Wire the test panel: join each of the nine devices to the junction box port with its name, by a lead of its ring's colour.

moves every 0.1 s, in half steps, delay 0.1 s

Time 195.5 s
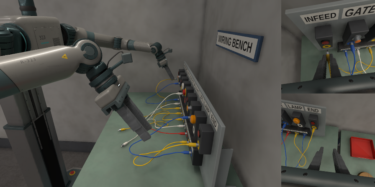C522 R501570352557582494489500401034e396520303 L557600563548587495489500401012e449534606

L519498496
L524498496
L523498498
L523498498
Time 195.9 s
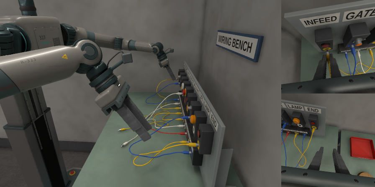C522 R501571352557582494489500401034e396520303 L561600563548587495489500401012e452534603

L525498497
L530498498
L530498498
L525498497
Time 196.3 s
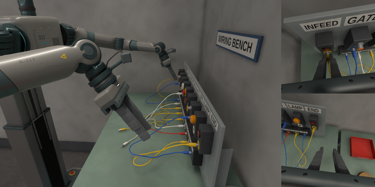C522 R501570352557582494489500401034e396520304 L563600563546589495489500401012e455535601

hold
hold
L522498500
L511498502
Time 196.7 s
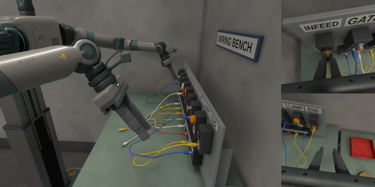C522 R501570352557582494489500401034e396521304 L563600563545589495489500401012e456535600

L499498502
L496498502
hold
hold
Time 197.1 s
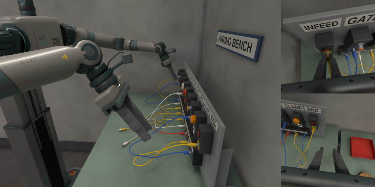C522 R502571351557582494489500401034e396521304 L563600563547588495489500401012e454535602

L498498499
hold
hold
L498498499498500499522
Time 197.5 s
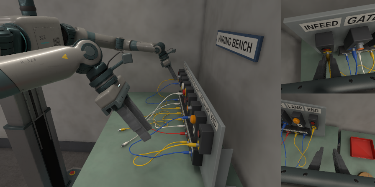C522 R501571352557582494489500401034e396520303 L563600563548588495489500401012e453535602

hold
hold
L497498501500500500500
L485488497500502500500
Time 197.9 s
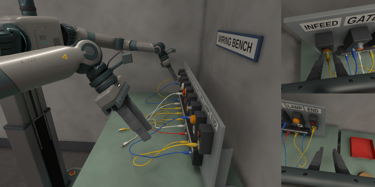C522 R501571352557582494489500401034e396520303 L563600563548587494489500401034e453535602

L466472490500506500500
L450462482500516500500
L442466472501530498500
L440476468499540497500
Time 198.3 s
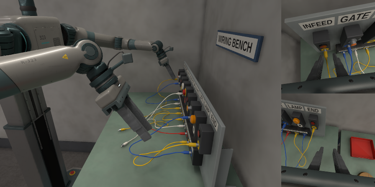C522 R501570352557582494489500401034e396520303 L556595560548587491481500402034e449532607

L441488462498546499500
L444492461498548499500
L443496458498550499500e478488519
L443498458498550499500
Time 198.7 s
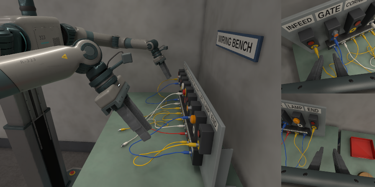C522 R501571352557582494489500401034e396520303 L547594553544587478455500411034e443531611

L443500458498550499500
L442502457498550499500
L442506457498550499500
L442508460498548499500
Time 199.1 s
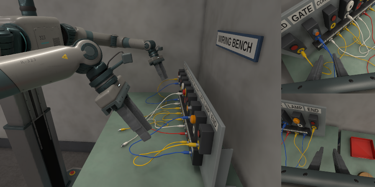C522 R501570352557582494489500401034e396521303 L537595546537586465430500428034e440530614

L442508457498548499500
L443508458498548499500
L443510458497550501500
L442512460497550501500
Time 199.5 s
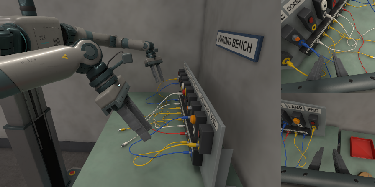C522 R501570352557582494489500401034e396521303 L528596539525586455413500451034e439531614

L442512460497550501500
L442512460498548499500
L442514460497548498500
L441516462497548501500
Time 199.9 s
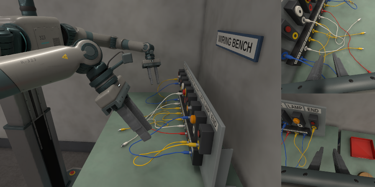C522 R501571352557582494489500401034e396521303 L518599532512585449402500478034e439533613

L441516462497550501500
L443516463497550501500e526512479
L443518463497550501500
L445518464497548501500
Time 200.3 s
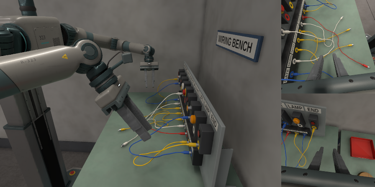C522 R501570352557582494489500401034e396520303 L509602526496584446400500508034e442535611

L445520464497548501500
L444522466497548501500
L444522468499548502500
L445524467500548500500
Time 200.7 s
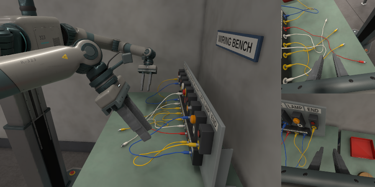C522 R501571352557582494489500401034e396520303 L499606520480583449407500536034e446539607

L447524468500550500500
L447526468499550502500
L448526471497550501500
L449528472497548501500
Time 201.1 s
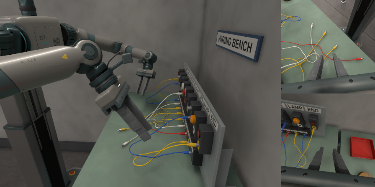C522 R501571352557582494489500401034e396520303 L491611514465583456421500562034e451543600

L449530472499548502500e536518456
L451530473499548502500e536520452
L453532474499548502500e535522449
L454534475499548502500
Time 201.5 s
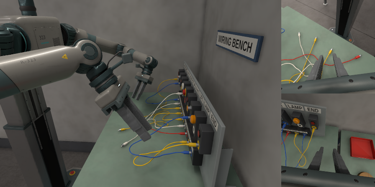C522 R501570351557582494489500401034e396520303 L483616509453582467442500582034e457547593

L456536476499548502500
L458538480499548502500
L462542482499550502500
L465546484499550502500
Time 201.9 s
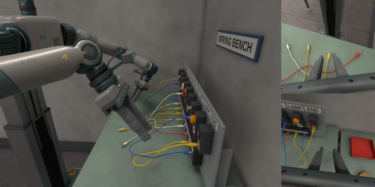C522 R501571351557582494489500401034e396520303 L475623505445581482468500595034e462552584

L469548485499548502500
L473552490502540501500
L481552492500528500500
L488542497500516500500
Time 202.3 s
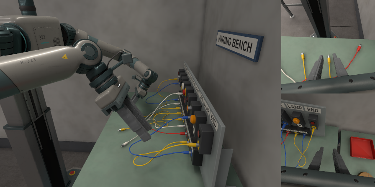C522 R501571351557582494489500401034e396520303 L471632503441581496493500600034e465557575

L493524500
hold
L499502502
hold
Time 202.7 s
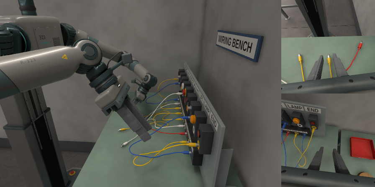C522 R501571351557582494489500401034e396520303 L471635502441581498496500600034e465559573

hold
L497520501
L496542502
L496552502e499518483
L499548502
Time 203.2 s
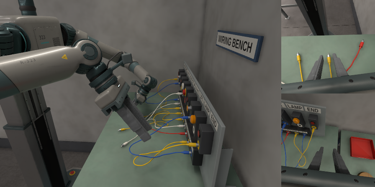C522 R501571351557582494489500401034e396520303 L470641503441580497496500600034e465561572

L499536502
L499528502
hold
hold
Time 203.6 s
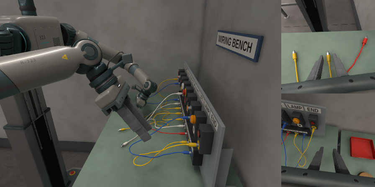C522 R501571351557582494489500401034e396520303 L470646502441581497496500600034e464563570

hold
L497500501501500498466
hold
hold
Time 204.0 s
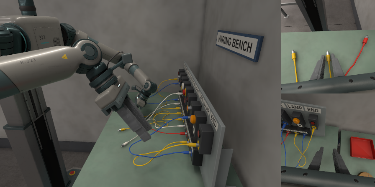C522 R501571351557582494489500401034e396520303 L470647502441581498496500600012e464563570

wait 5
L498500503
hold
hold
L498478503
L498454503500498500500
L499430502500486500500
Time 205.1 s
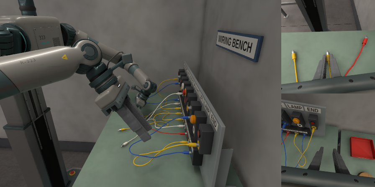C522 R501571351557582494489500401034e396520303 L470644503442581498496499600012e464562571

L497420498499474502500
L496416495499462502500
L495418497499456502500
L495420497499452502500
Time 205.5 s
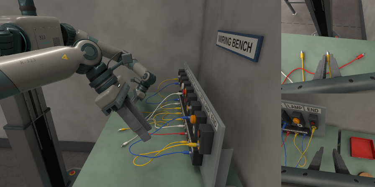C522 R501571351557582494489500401034e396520303 L470630502443581487477500597012e462556580

L495422497499452502500e473464564
L494422498499452502500
L494422498500452500500
L493422500500452500500
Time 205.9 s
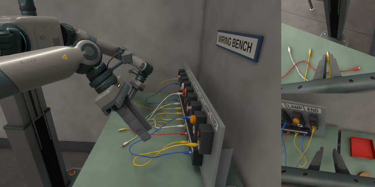C522 R501571351557582494489500401034e396520303 L469617501449581471450500586012e457550591

L493422500500452500500
L492422502499452502500
L491422503497452501500
L490424508497452501500
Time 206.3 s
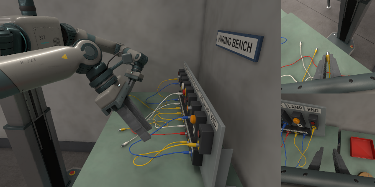C522 R501571351557582494489500401034e396520303 L468604501460581458427500568012e450544602

L489424510499452502500
L490424512499452502500
L490426515499452502500
L495428523500452500500e443446554
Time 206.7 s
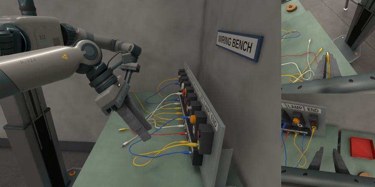C522 R501571352557582494489500401034e396520303 L467591503474581448410500544012e441536612

L505434529500452500500e445446548
L529448533500452500500e454452537
L551464531497454501500e464468526
L569480526497454501500
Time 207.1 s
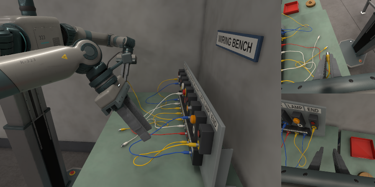C522 R501570352557582494489500401034e396521303 L471582508490581442401500517012e432527619

L580490521500452500500
L583496516500452500500
L583498511501452498500
L582502510501452498500
